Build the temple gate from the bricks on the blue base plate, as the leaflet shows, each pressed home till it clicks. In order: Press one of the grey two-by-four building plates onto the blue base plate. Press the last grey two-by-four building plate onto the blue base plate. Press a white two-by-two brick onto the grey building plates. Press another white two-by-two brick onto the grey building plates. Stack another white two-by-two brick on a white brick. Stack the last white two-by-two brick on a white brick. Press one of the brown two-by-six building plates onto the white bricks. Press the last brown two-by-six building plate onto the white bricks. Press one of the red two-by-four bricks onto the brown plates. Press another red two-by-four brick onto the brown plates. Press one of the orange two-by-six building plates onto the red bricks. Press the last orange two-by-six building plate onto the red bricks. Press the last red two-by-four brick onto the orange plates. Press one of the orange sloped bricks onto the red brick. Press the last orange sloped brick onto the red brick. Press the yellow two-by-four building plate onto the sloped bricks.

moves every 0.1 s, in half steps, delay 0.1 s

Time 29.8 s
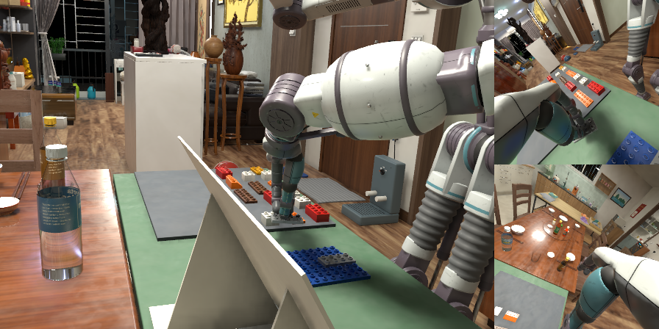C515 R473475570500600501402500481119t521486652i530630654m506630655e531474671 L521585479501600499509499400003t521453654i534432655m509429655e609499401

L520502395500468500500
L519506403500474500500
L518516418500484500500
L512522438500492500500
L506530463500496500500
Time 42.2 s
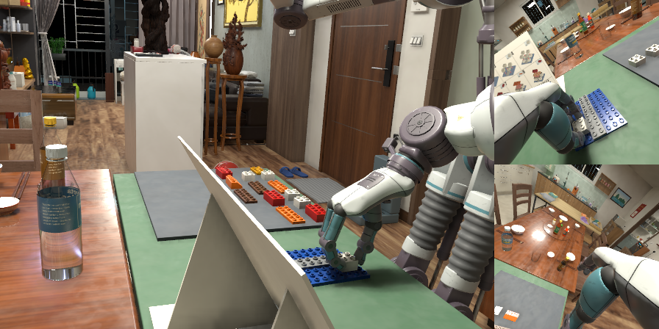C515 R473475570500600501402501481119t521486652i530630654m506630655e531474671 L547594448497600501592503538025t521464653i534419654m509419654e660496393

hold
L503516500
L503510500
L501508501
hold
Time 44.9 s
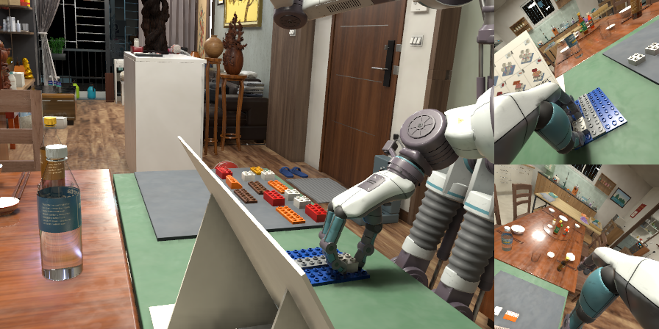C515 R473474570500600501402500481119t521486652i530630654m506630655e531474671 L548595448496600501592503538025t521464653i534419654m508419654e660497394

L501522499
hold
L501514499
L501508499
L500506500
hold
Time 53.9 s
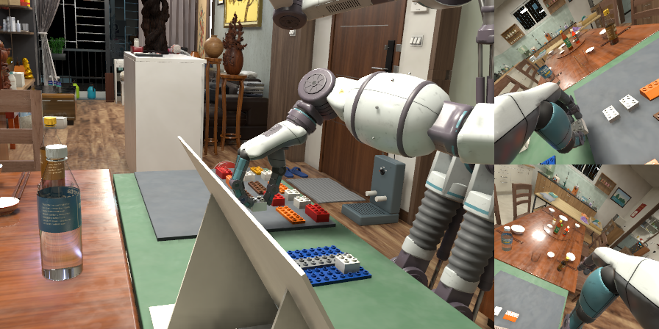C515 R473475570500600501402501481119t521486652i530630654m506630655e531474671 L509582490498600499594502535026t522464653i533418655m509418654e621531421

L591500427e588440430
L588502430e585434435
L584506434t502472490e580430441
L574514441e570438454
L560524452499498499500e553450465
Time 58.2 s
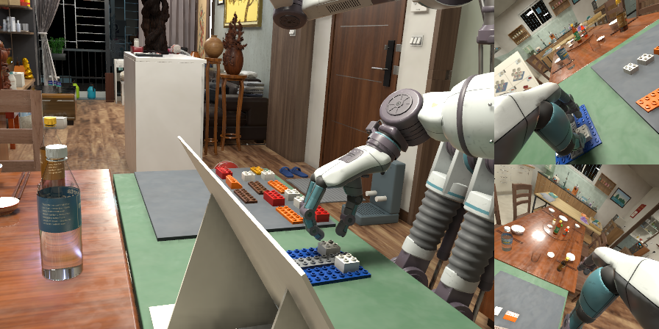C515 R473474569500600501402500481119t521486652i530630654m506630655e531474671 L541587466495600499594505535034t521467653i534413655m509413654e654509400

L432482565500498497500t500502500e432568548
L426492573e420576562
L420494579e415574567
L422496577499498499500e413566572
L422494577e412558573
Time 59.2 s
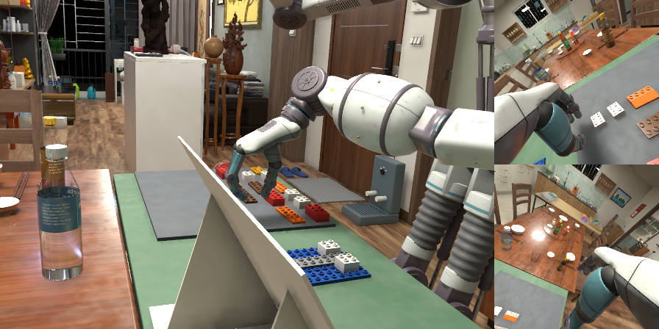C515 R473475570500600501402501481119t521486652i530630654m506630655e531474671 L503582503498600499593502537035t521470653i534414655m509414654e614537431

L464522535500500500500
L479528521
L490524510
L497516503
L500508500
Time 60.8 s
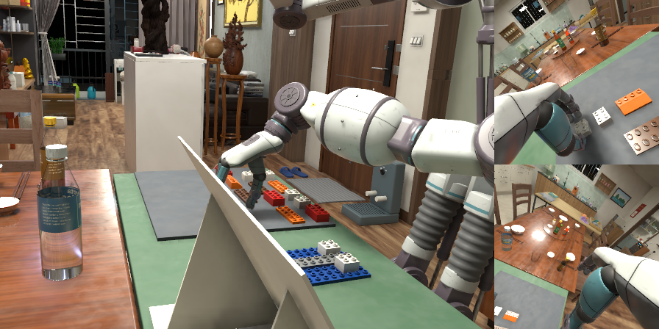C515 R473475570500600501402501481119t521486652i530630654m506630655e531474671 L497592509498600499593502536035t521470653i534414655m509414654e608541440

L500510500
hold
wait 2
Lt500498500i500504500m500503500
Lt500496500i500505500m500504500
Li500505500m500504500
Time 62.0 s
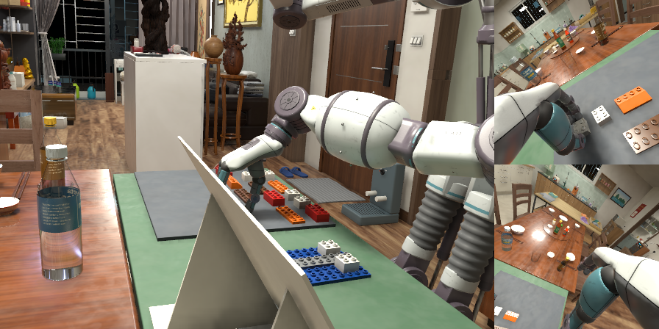C515 R473475570500600501402501481119t521486652i530630654m506630655e531474671 L497594509498600499593502536029t521467653i534419655m509418654e609542441

L499496499t503472491
L499486499t503471491i498516495m499514495e493492493
L500470500
L501454499
L509452486
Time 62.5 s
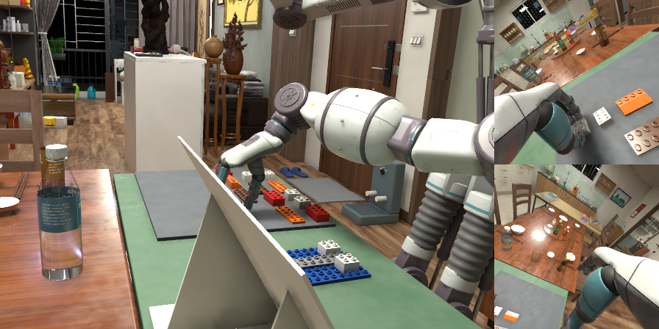C515 R473474570500600501402500481119t521486652i530630654m506630655e531474671 L496591509498600499593502536025t521465653i533420655m508419654e608540439

L520458463t503474492i499514496m500512495
L534472441t503479494i499512497m500510496e534474444
L546486421t503476492i498513496m500511495e551466430
L549494407t503472491i498514495m499513495e563460424
L550498406t503475492i498513496m499511496
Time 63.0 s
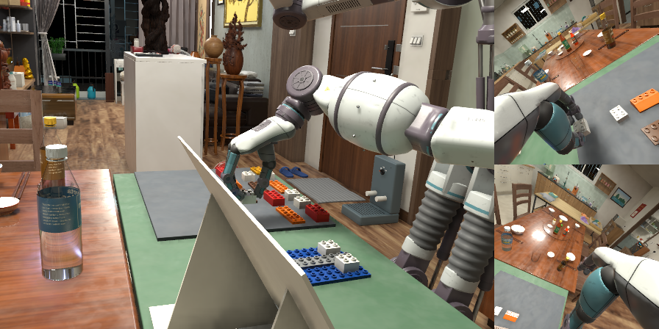C515 R473475570500600501402501481119t521486652i530630654m506630655e531474671 L503582498498600499593502536025t521465653i534420655m509419654e614535429

L552500407t503478494i498511497m500510497
L553500406
L552500404t501491497i499506498m500505498e568436430
L552502404t501491497i500508498m499506498
L542500422t498515506i502495503m500496504
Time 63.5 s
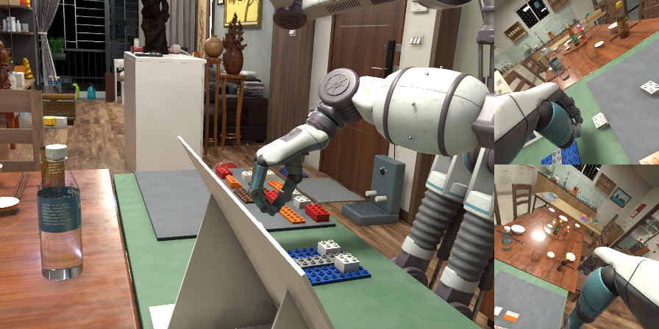C515 R473475570500600501402501481119t521486652i530630654m506630655e531474671 L516582473498600499593502536000t523445647i532430652m509430651e633522410

L521500459500500497500t498512506i501497503m501497505
L504500490t498508505i501499502m501498504
Lt500498501i500504500m500503500
Lt500495500i500506500m500505500
Lt500494500i500505500m500505500
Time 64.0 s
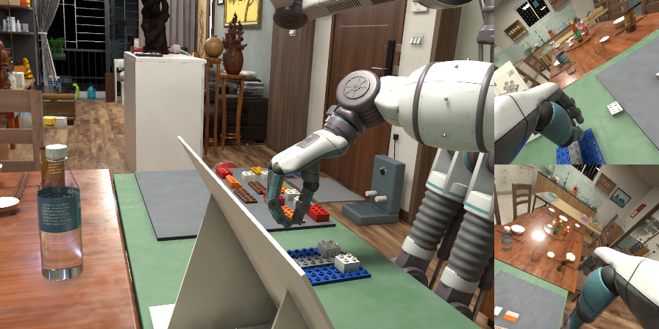C515 R473474569500600501402500481119t521486652i530630654m506630655e531474671 L522582463499600499593501536006t521455653i534428655m509429655e640515403

Li500505500m500504500
L501496499t501489496i499506497m499505497
L500488500t502479492i497511496m499510495
L499476496t504471487i496514494m499514493
L500466489t503480492i497511496m499510496
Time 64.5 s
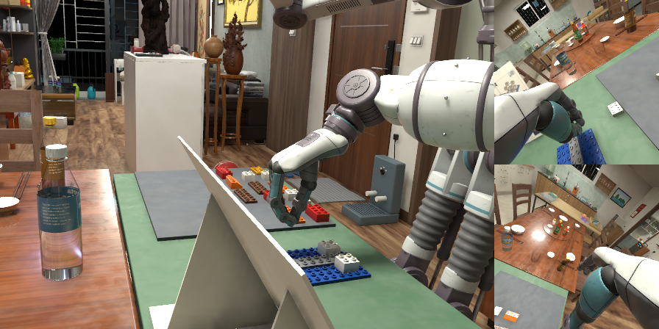C515 R473475569500600501402501481119t521486652i530630654m506630655e531474671 L522581463499600499593501536000t521446652i533436654m509436653e640514403

L500462477t502488495i499507497m499506497
L500466463501500499500t501496498i501502499m498501499
L499468453t500501499i501500500m499499500
L499476450
L499486453
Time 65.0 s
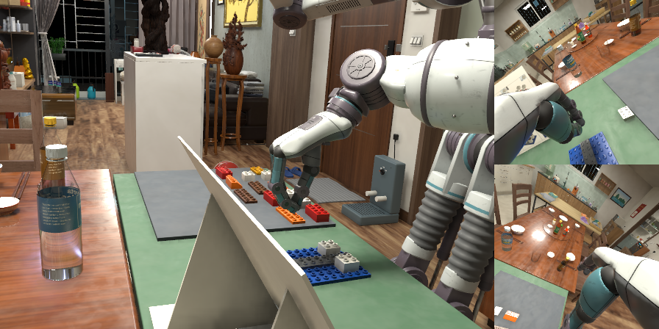C515 R473474570500600501402501481119t521486652i530630654m506630655e531474671 L522572456499600500593501536000t521447652i534436654m508436654e641507398

L497500460t500499500
L499510470
L500516483t500498500
L500514494
L500508500m501500500
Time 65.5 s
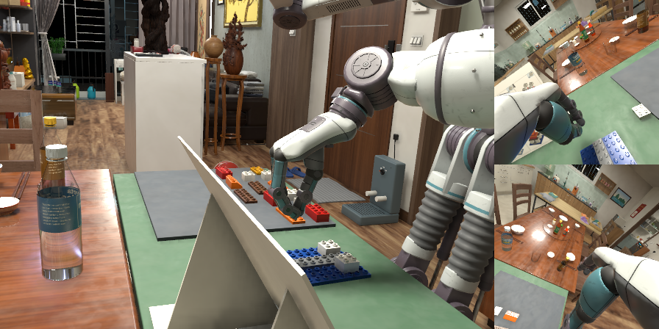C515 R473475570500600501402501481119t521486652i530630654m506630655e531474671 L521572447500600500593500536000t521448652i534436654m508436654e644502395

Li499501500
hold
Lm500501500
L499500501t500499500m500500501
L494502511t500506501i501494501m500493501
L490504527500502500500t500517501i501487501m500488501e482516510
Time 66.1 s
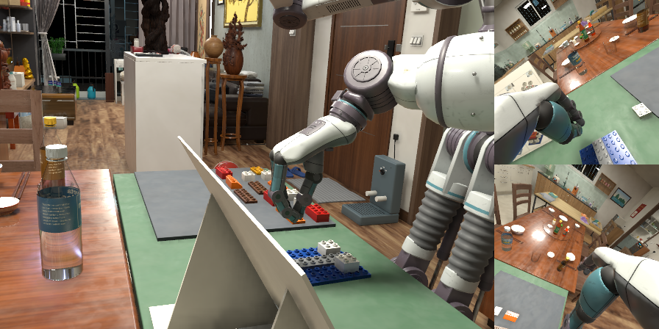C515 R473475570500600501402501481119t521486652i530630654m506630655e531474671 L521573447499600500593501536000t521448652i534435655m509435654e644502395

L483510545500504500500t500521501i500480500m500484500
L476514561500506500500t500516500m500485500
L470520578500506500500
L464520589500508500500
L464524592499510501500e447558549
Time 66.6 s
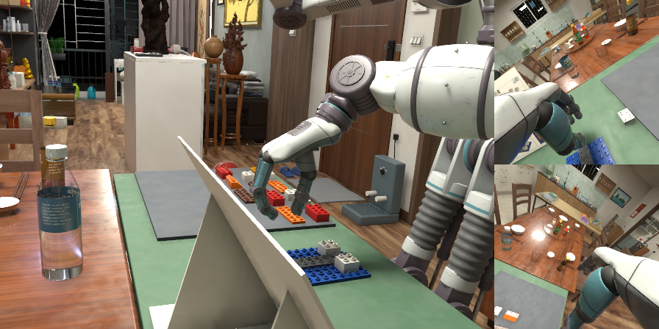C515 R473475569500600501402501481119t521486652i530630654m506630655e531474671 L516576459499600500594501533034t521469653i534415655m509415655e637512402

L465524587500510503500
L473528575500508503500
L477530559
L486534540500504500500
L491532525
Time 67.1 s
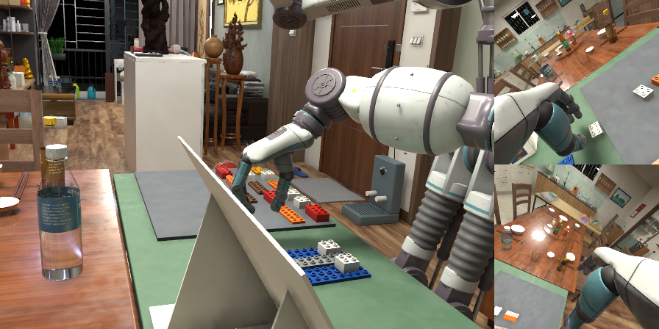C515 R473475570500600501402501481119t521486652i530630654m506630655e531474671 L508583480498600499597502526035t521470653i534414655m509414655e625525414

L496526510
L499518501
L501508499
hold
hold
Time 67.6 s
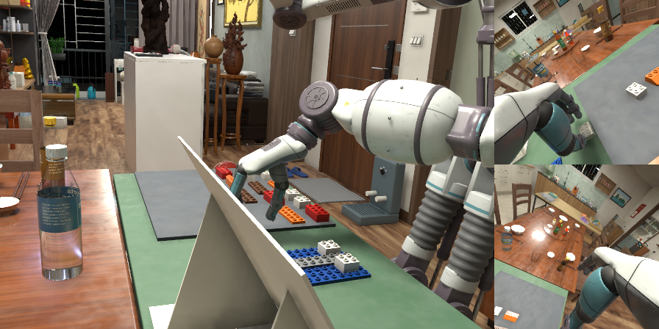C515 R473475569500600501402501481119t521486652i530630654m506630655e531474671 L507588483499600500597501525035t521470653i534414655m509414655e624529417

hold
L497508500
L497516500
L499524501
L500526500e501504504
L500526500e503502503
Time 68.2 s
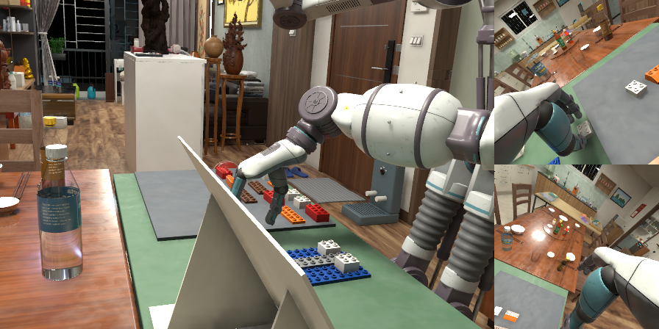C515 R473475570500600501402501481119t521486652i530630654m506630655e531474671 L507591483499600500597501525035t521470653i534414655m509414655e625529418

L500520500e503502503
L500514500e503504503
L500508500e501504501
L500504500e501502499
hold
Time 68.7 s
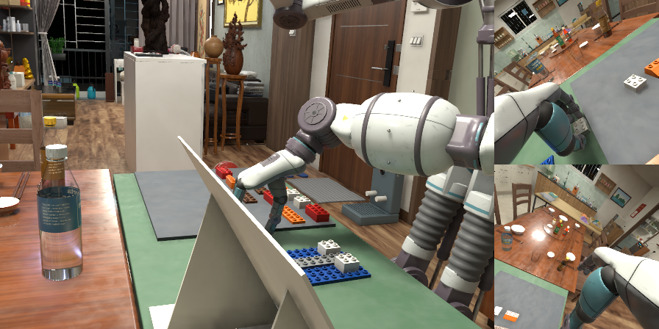C515 R473475570500600501402501481119t521486652i530630654m506630655e531474671 L507596483499600500597501525035t521470653i534414655m509414655e625530419

hold
hold
Lt500496500i500505500m500504500
Lt500494500i500507500m500506500
Li500507500
Lt500501500i500502499
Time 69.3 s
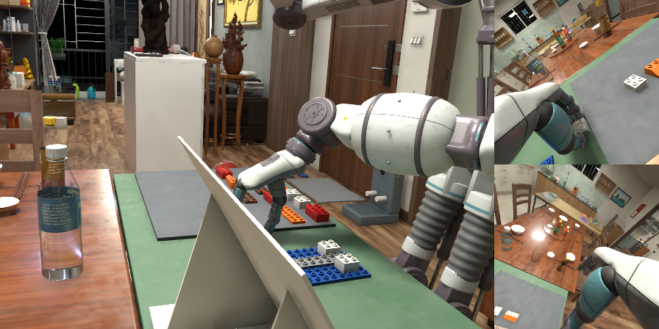C515 R473475570500600501402501481119t521486652i530630654m506630655e531474671 L507596483499600500597501525029t521467653i534419655m509418655e625530419

Lt501489498i499506498m500505498
Lt503477493i498511496m500510495
Lt504468489i498515495m499513494
hold
L500494500t503470490i498516495m499514495
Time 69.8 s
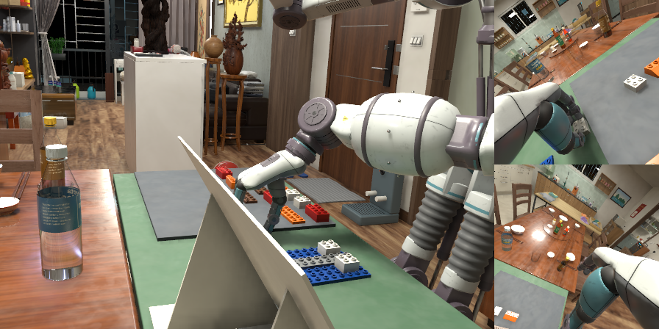C515 R473475570500600501402501481119t521486652i530630654m506630655e531474671 L507596483499600500597501525025t521465653i534420654m509420654e625530419

L500484500t505474491i496519494m500507497
L500468500t506476492i496521493m501503499
L499452501t506479494i496521494m501500501
L504448493t506480494m501498502
L513452482500498500500t505485496i496518495m500497502
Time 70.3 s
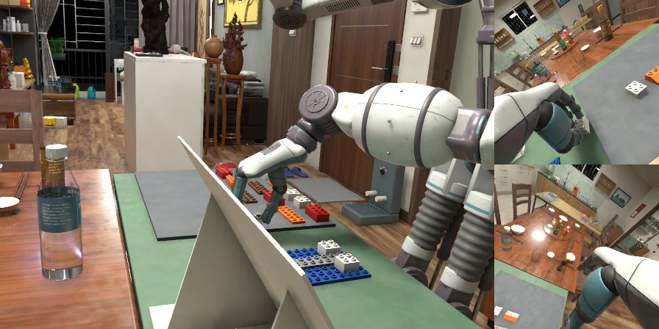C515 R473474570500600501402501481119t521486652i530630654m506630655e531474671 L507588483498600500597502525017t519460652i536417655m508429651e624529418

L527466459t506484495i495520494e526466463
L539478437500496500500t506483495e543454452
L550488420500494500500t506481494i496521493m500499501e557446444
L557496416501492499500t502484495i499510497m500508497e564442445
L557500413501492499500t501487495i499505499m500510496e565438447
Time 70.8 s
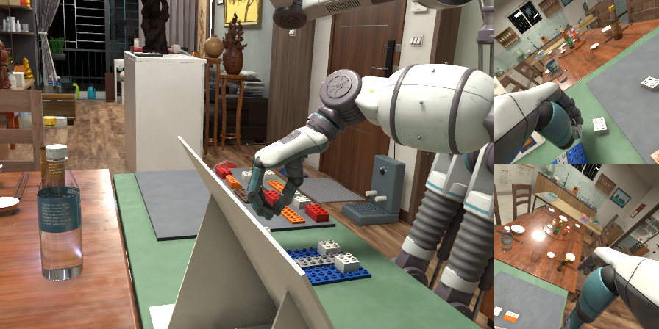C515 R473475569500600501402501481119t521486652i530630654m506630655e531474671 L516582469498600500596502528000t524447648i532433651m508427652e633519408

L544498428500494500500t498513505i501493504m501497503e553444459
L524502462t498511505i501497502m501496504
Lt498507505i501500502m500498504
Lt499499502i501503501m500503501
L499500501500500500500t500495500i500504500m500505500
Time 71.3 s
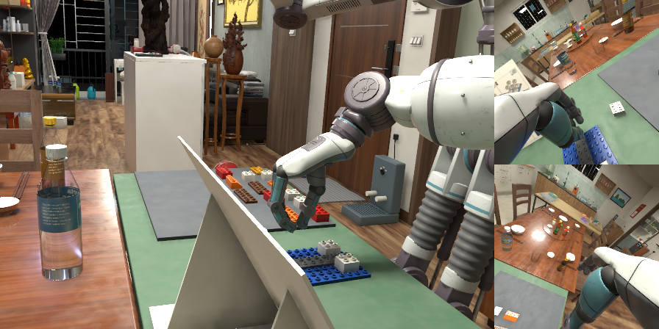C515 R473474570500600501402500481119t521486652i530630654m506630655e531474671 L524582457498600500595502532005t521455653i533430655m509429655e643509399

R500498500 Lt500494500i500506500m500505500
L501492499t501491497i499505498m500503498
L501482499t502480493i498510496m499508496
L500470492t503472488i497514494m499513493
L497464483t502481493i498510497m499509497
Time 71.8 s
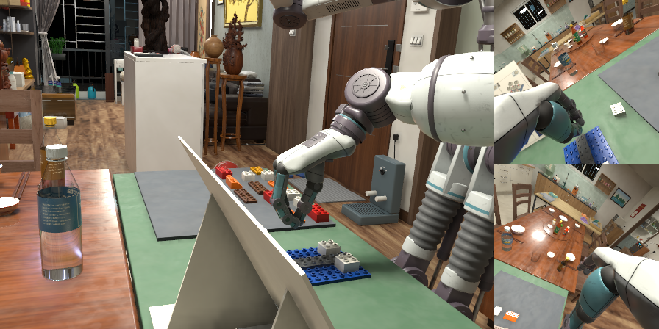C515 R473474569500600501402501481119t521486652i530630654m506630655e531474671 L524579457498600500595502532000t521446652i533435654m509435653e643508399

L496464470500500497500t501490496i498506498m499505498
L497464458t501498499i499502499m499501500
L497470452t500501500i500501500m500499501
L496478450i500501500
L496494456501500499500t500499499i500501500m500499500
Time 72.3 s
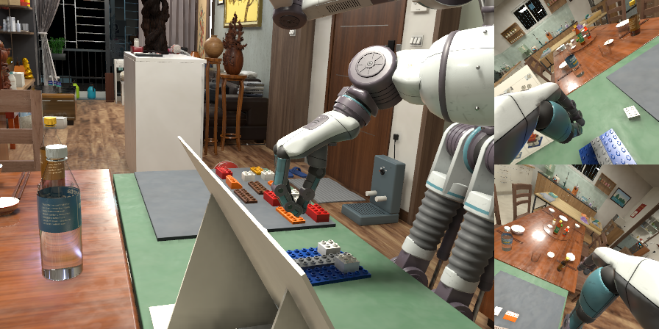C515 R473474570500600501402501481119t521486652i530630654m506630655e531474671 L523570448499600500595501532000t522448653i534435655m509435654e645500394

L497506463
L499514479
L499516490
L500512497m500501500
Lt500498500
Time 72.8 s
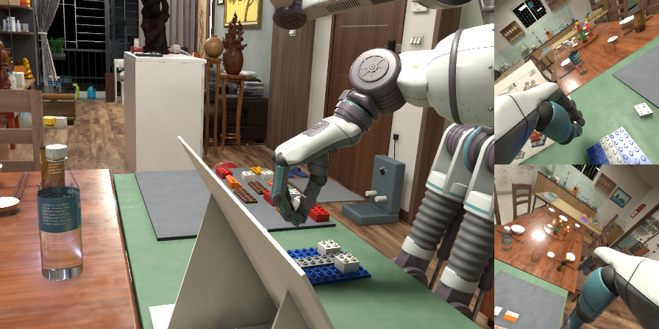C515 R473474570500600501402501481119t521486652i530630654m506630655e531474671 L522573441500600500595500532000t522448652i534435655m509435654e647496392

hold
hold
L496502510t500497500i499502499
L491504525500502500500t500501500i499498500m500497500
L484508544500506500500t500511501i501489501m501488501
L478512561500510500500t501515500i502482500m500481501e467538521
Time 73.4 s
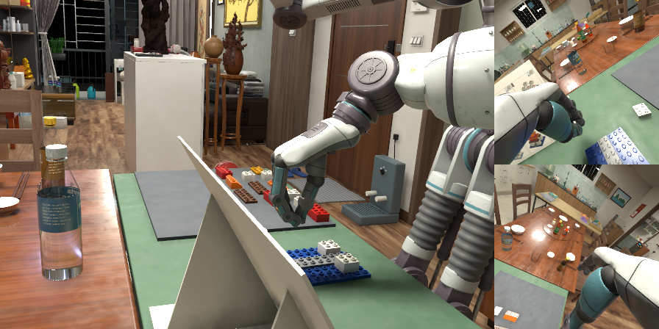C515 R473474570500600501402501481119t521486652i530630654m506630655e531474671 L522573443500600500595500531000t521448653i534435655m509435654e646498393

L474518579499516501500t500520500i499485500m500483500e459548529
L470522592499518501500i499488500e455556536
L467524597499520501500i499494500m500496500e452560542
L468524593499518501500e452554542
L474528582501516501500
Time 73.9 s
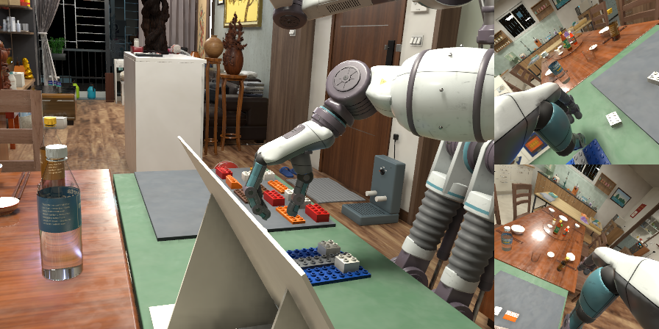C515 R473474570500600501402501481119t521486652i530630654m506630655e531474671 L515578464499600500598501518034t521469653i534415655m509414654e635511401

L477530568501514501500
L484532547501510501500
L491534528500506500500
L497528514
L499520504
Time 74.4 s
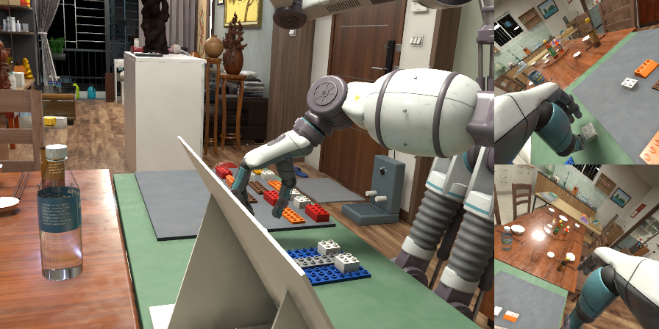C515 R473474570500600501402501481119t521486652i530630654m506630655e531474671 L509586479499600500600501507036t521470653i534414655m509414655e627521410

hold
L501504499
hold
hold
L497506500
